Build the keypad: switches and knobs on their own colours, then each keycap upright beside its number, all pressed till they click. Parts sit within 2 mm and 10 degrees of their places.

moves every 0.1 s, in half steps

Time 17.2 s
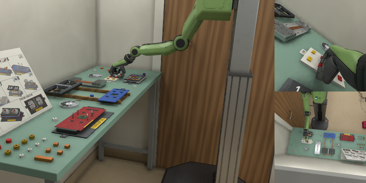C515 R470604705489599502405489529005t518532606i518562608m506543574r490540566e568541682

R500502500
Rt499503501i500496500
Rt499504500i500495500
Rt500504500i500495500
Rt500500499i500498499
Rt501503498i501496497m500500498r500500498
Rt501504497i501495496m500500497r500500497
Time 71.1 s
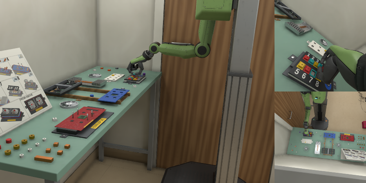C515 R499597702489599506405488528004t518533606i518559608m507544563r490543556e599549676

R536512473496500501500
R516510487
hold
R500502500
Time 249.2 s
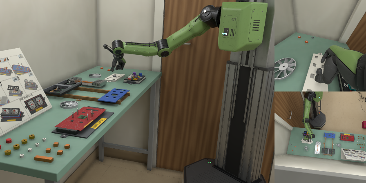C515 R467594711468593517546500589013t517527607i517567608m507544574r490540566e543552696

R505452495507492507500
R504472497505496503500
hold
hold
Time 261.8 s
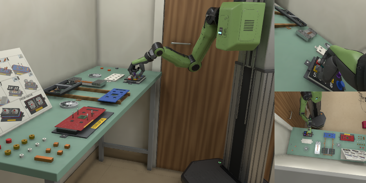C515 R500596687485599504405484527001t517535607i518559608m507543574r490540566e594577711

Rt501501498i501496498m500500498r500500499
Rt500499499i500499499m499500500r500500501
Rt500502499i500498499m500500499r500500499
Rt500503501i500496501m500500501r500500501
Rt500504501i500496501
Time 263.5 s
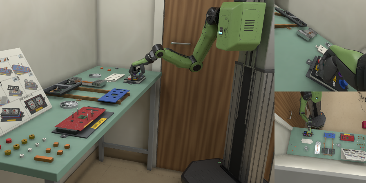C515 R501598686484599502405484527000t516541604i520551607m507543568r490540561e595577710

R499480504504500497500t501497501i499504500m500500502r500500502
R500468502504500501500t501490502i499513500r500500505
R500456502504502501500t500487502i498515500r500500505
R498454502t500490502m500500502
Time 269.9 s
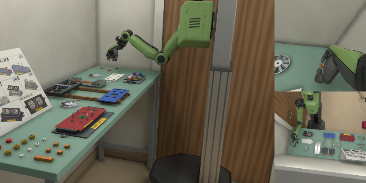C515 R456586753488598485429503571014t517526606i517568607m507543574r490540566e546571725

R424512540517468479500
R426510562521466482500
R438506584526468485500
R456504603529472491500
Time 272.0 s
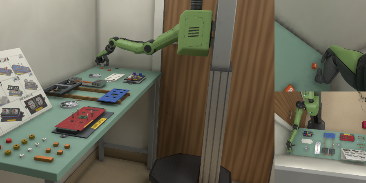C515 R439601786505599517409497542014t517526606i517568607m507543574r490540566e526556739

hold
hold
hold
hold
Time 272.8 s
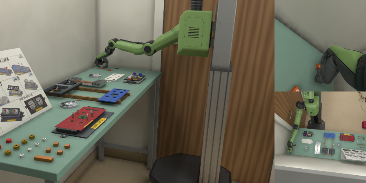C515 R438605784504599516409498541014t517526606i517568607m507543574r490540566e525558738

R500516498
hold
hold
Rt500504500i500496500
Rt500505500
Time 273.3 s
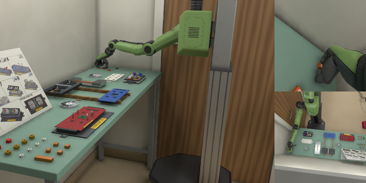C515 R438606784504599515409497541014t517527606i517568607m507543574r490540566e525558737

Ri500495500
Ri501495500
Rt500501500i501495500
Rt500502500i501495500
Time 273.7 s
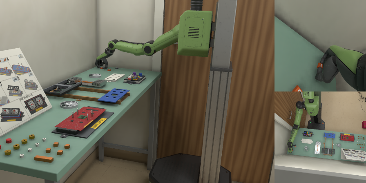C515 R438606784504599515409497541006t517531607i518561608m507543574r490540566e525558737

Rt500499500i500499500
Rt500501498i500498498m500500499r500500499
Rt500504497i500496497m500500497r500500497
Rt501505497i501495497
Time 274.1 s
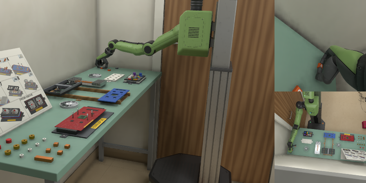C515 R438606784504599515409497541005t518531606i518560607m507544573r490540565e525558737

Rt500506498i501494498m500500497r500500497
Ri501493497m500500497r500500497
Rm500500497
R500496500m500500497r500500497
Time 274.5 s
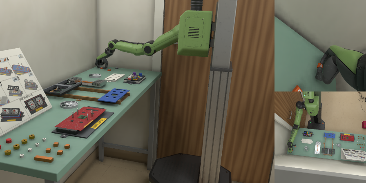C515 R438606784504599515409497541005t518532607i518560608m507544569r490540561e525558737

R500488500
R498468500m500500497r500501497
R498448500500502500500
R498434500m500500497r500501498
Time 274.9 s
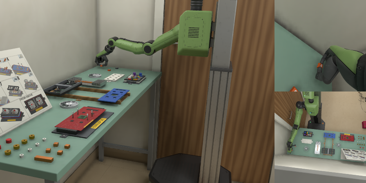C515 R438601784504599516409497541005t518532607i518560608m507544566r490541558e525557738

R500432500500500498500
R500442500500500498500
R502456500m500501499r500501499
R502476500
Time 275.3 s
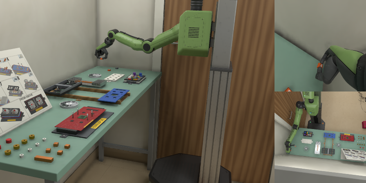C515 R438588784505599515409498541005t518532607i518560608m507544563r490542557e524554739

hold
R500500500
hold
R499498496
R491490481498498500500
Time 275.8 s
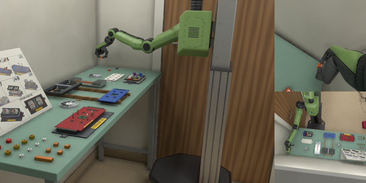C515 R438585783505599515409498541005t518532607i518560608m507545563r490543556e524554739

R483484464496496503500
R477482453497494505500
R477486451497494505500
R486490470499496504500
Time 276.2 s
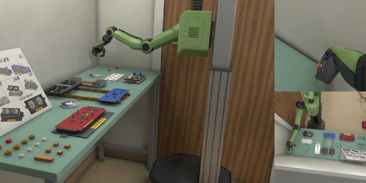C515 R433582774501599513407496538005t518532607i518560608m507545563r490543556e521554735

R494496489
hold
hold
B499500500
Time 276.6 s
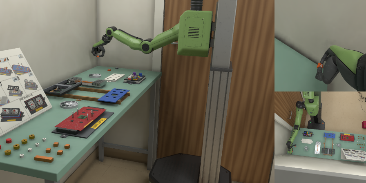C515 R433582773501599513407496537005t518532607i518560608m507545563r490543556e521554734

B492500500
B480500500
B466500500
B454500499
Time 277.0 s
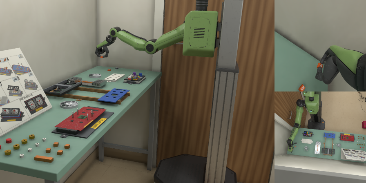C515 R443582770501599513407496537005t518532607i518560608m507545563r490543556e529554732

B446500499
B442500500
B440500500
B443500500
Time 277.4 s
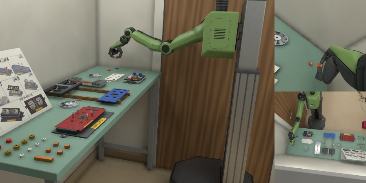C515 R468582763501599513407496537005t518532607i518560608m507545563r490543556e553554725

B449500500
B459500500
B471500500
B486500500
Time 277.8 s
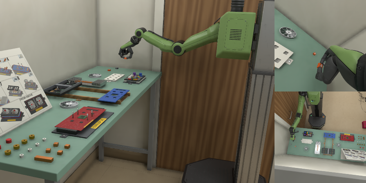C515 R484581759500599513407495537005t518532607i518560608m507545563r490543556e571554720

B497500504
B501500516
B501500532
R499498496 B500500548
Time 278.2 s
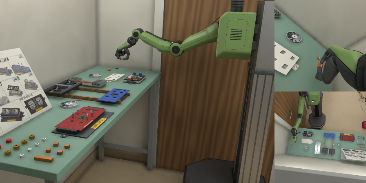C515 R476582748500599513405496531005t518532607i518560608m507545563r490543556e568554716

B500500559
R499500496 B500500566
B500500569
B500500568
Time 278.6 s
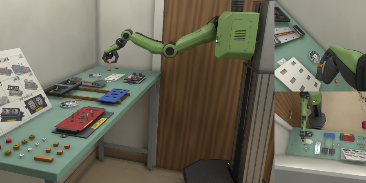C515 R457582712497599512401496511005t518532607i518560608m507545563r490543556e555554700

B500500564
B500500555
R500500500500500500500 B500500543
R500500502 B500500529
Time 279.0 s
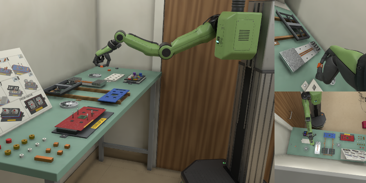C515 R448582682495599512400496496005t518532607i518560608m507545563r490543556e546554684

B500500514
R501498504
hold
hold
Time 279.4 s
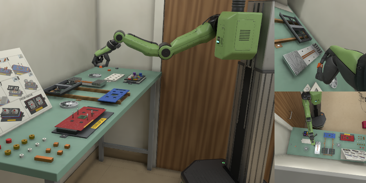C515 R448582680495599512400496495005t518532607i518560608m507545563r490543556e545554682

hold
hold
R518502509500504498500
R538506522497510494500
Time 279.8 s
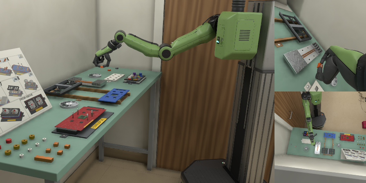C515 R449582681496599512400496496005t518532607i518560608m507545563r490543556e545555682

R561508536497518492500
R580508547497524494500
R595510554499526496500
R601512555500526500500
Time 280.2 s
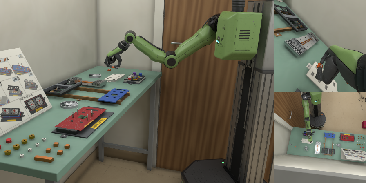C515 R466584690501599510401500512005t518532607i518560608m507545563r490543556e555568690

R604516557502526502500
R602520557504526501500
R595528552504522501500
R585536546504520501500
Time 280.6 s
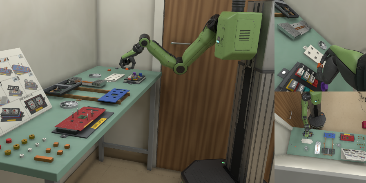C515 R490590703501599513405497532005t518532607i518560608m507545563r490543556e572580703

R561540534504514499500
R532536519
R511522506
hold
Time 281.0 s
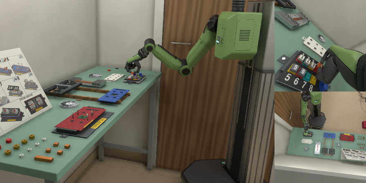C515 R497596706502599514407496536005t518532607i518560608m507545563r490543556e581584709

hold
hold
R504506501500502500500
R507512503
R504512501
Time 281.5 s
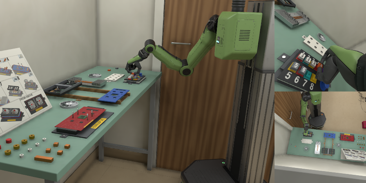C515 R498597707502599514407497537005t518532607i518560608m507545563r490543556e582584709

R502506500
R500506500
R500504500500500500500
R500504500
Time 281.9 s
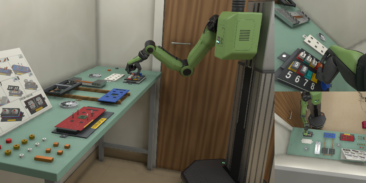C515 R498598707502599514407497537005t518532607i518560608m507545563r490543556e583585709

hold
R500502500
hold
hold
Rt500503498i501496498
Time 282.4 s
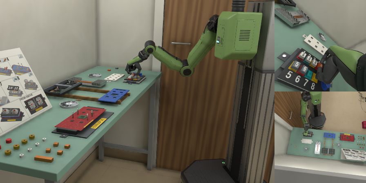C515 R497599707502599514407497537005t518532607i518560608m507545563r490543556e583585709

Rt500499500i500499500
Rt500498500i500502500
Rt500497500i500503500
Rt500497500i500504500
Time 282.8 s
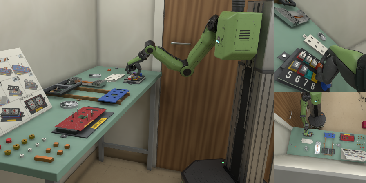C515 R498599707502599514407497537008t518530607i518562608m507545563r490543556e583585709

Rt500499500m500499504r500499504
Ri499502500m500498507r500499505
Rm500499507r500499505
Rm499500506r500499505
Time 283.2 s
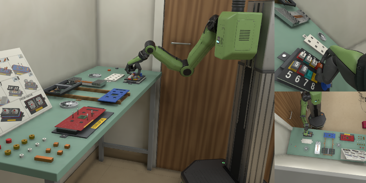C515 R498599707502599514407497537010t518529607i517565608m507543569r490541561e583585709

Rt499500500m499501504r500499505
Rm500501503
hold
Rm500500501r500500501
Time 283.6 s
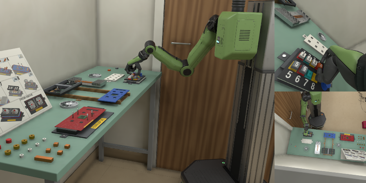C515 R498599707502599514407497537011t517529607i517565608m506544574r490540566e583585709

R500494498
R500486498
R500484500t501505500i501495500
R500486500
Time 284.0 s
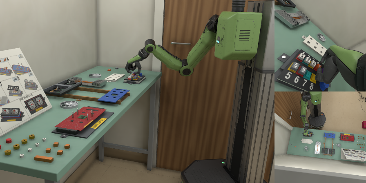C515 R497596707502599514407497537007t518531607i518563608m506543574r490540566e582584709

R500492502502498502500t500504500i501495500
R503496506505496505500
R505500507t500501500
Rt500498499i500499499
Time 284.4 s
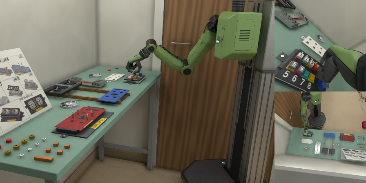C515 R498595708499599516406494535002t518534607i519559608m506543574r490540566e583584711

R502500500500500502500t500500498i500496498m500500499r500500499
Rt500502500i500496500m500500501r500499500
R500500500t500504501i500496501m500500501r500500501
Rt500504501i501496501r500500501
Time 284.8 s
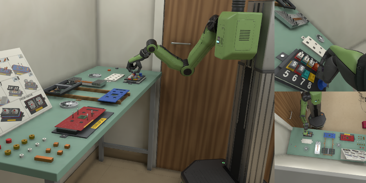C515 R498595708498599516407493535000t518536607i519555608m506543574r490540566e584584711

Rt500503500i501495500
Rt500503500
Rt500503500
Rt500504500
R500502500t500500499i500499499
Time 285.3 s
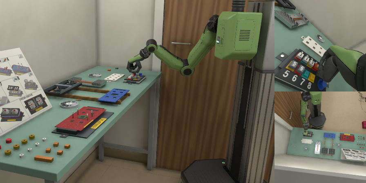C515 R498595708498599516407493535000t518540607i519552609m506543574r490540567e584584711

R500508500t500502498i500497498m500500498r500500498
R500526500498500500500m500500497r500500497
R502540502m500500497r500500497
R504536501t501503499i501497499m500500497r500500497
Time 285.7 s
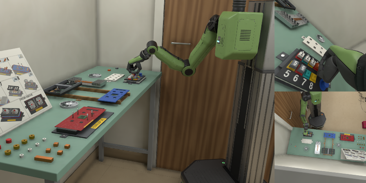C515 R498598708496599515407491535000t517540604i519552606m506543571r490540563e586585711

R503530504t501505499i501495499m500500497r500500497
R500510502501500494500t501505499i501493499m500500497r500500497
R500492500i500494499
R500482500503500495500t501501500i500499500m500499500r500500501
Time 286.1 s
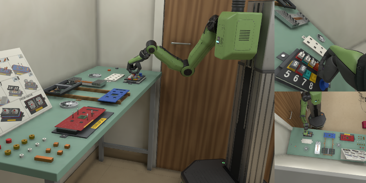C515 R498597707498599515406493535000t517540606i519550607m506543568r490540560e585585711

R502476502t501494501i499509501m500500502r500500504
R502464500502500502500t500488502i498515501r500500505
R497456496t500488502i498514501m500500502r500500504
R495458495i499508500m500500502
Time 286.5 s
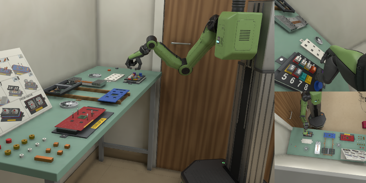C515 R497589707498599517406492535010t517529608i518565608m506543571r490540566e581583711

R497466494t500498499m500500504
R500480498500500502500
R502494500t500500499
hold
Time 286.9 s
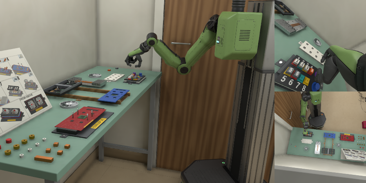C515 R497585707497599517407491535012t517528606i517567608m506543574r490540566e579582710

hold
R499492516500506502500
R499484539503514504500
R499478563503522506500
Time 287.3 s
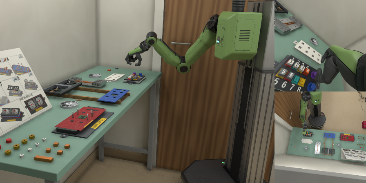C515 R497583712497598518410489541012t517528606i517567608m506543574r490540566e579580713

R498476580504528509500
R499476571504524509500
R501478553503518508500
R501486528503510506500
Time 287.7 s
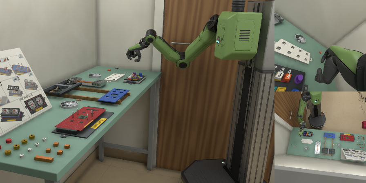C515 R497578726494597521418483555012t517528606i517567608m506543574r490540566e579575723

hold
hold
hold
B500500498
B500500492
